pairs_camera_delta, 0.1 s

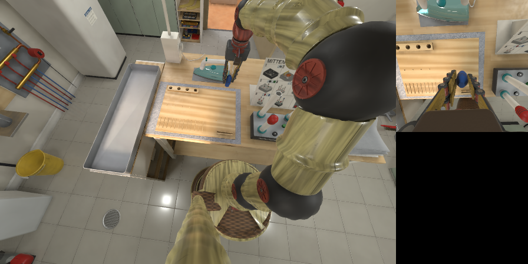R 161 -281 687, -1 38 93, 99 11 -4, 29. Base. Camera 796, 0 -38 -92

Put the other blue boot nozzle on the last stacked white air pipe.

position x=+49 y=+13 z=-32 rotation rx=-0.5 ry=+0.5 rz=-0.2 grip=-29
